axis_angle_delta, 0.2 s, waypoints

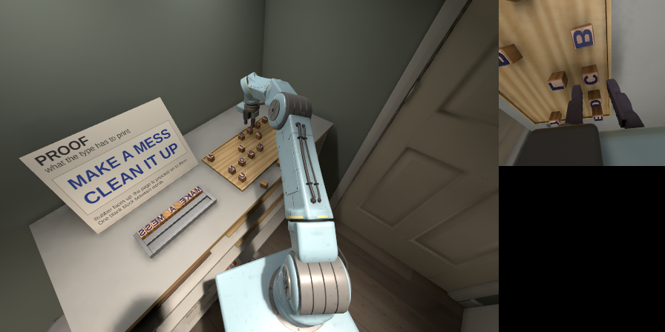R 740 -93 66, -1 0 -100, 87 50 -1, 34. Head -18 49. Camera 14 160 645, 63 -21 -75, -31 -95 0

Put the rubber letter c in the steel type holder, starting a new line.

position: 0.1 0.0 -2.7; rotation: -0.01 0.86 0.50 0.3; gripper: 3.3
head: 0.2 0.0
